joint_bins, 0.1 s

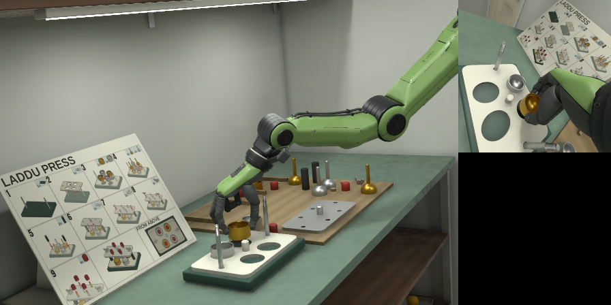R joints 44 19 53 -64 22, 691 -385 72, 0 0 -100, 85 -52 0, 43, tips 15 17 124, 24 75 125, 6 75 125, -10 42 56. Torso joints 779. Base. Camera 1487 695 521, -58 -79 -21, -79 61 -10

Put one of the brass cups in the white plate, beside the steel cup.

129 128 125 130 128 74 128 128 128 128 128 128 128 128 128 128 128 128 128 128 128 128
